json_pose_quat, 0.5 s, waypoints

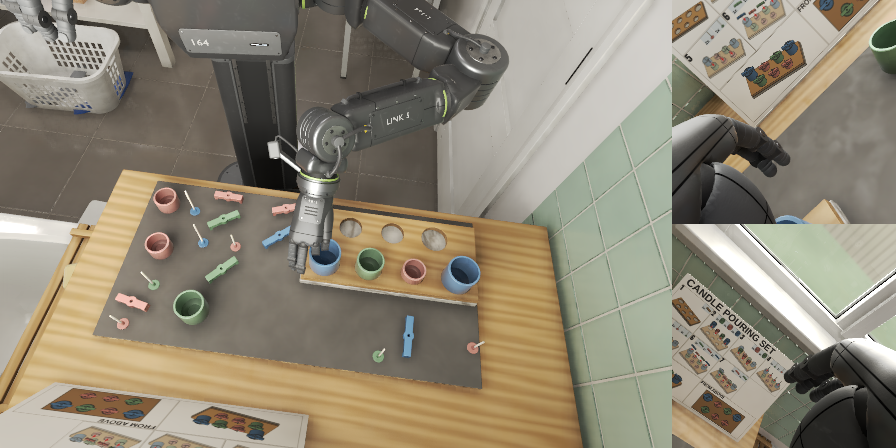R 492 -25 508, 10 -6 -99, 97 -23 11, 81, tips 13 -10 103, 18 89 104, 3 90 105, -11 90 102, -24 88 86. L 532 146 113, 0 0 -100, -98 22 0, 69, tips 13 2 104, 20 -80 105, 5 -80 105, -8 -33 55, -18 -33 50. Base. Camera 822 157 713, -48 7 -87, 3 100 6
{"right": {"position": [0.492, -0.025, 0.508], "rotation": [0.053, 0.785, 0.616, 0.023], "gripper": 0.081, "thumb": [0.013, -0.010, 0.103], "index": [0.018, 0.089, 0.104], "middle": [0.003, 0.090, 0.105], "ring": [-0.011, 0.090, 0.102], "little": [-0.024, 0.088, 0.086]}, "left": {"position": [0.532, 0.146, 0.113], "rotation": [0.000, 0.626, -0.780, -0.002], "gripper": 0.069, "thumb": [0.013, 0.002, 0.104], "index": [0.020, -0.080, 0.105], "middle": [0.005, -0.080, 0.105], "ring": [-0.008, -0.033, 0.055], "little": [-0.018, -0.033, 0.050]}, "base": [0.000, 0.000, 0.000]}

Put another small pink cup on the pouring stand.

{"left": {"position": [0.513, 0.002, 0.110], "rotation": [0.000, 0.594, -0.804, -0.001], "ring": [-0.008, -0.033, 0.054], "little": [-0.017, -0.033, 0.050]}}
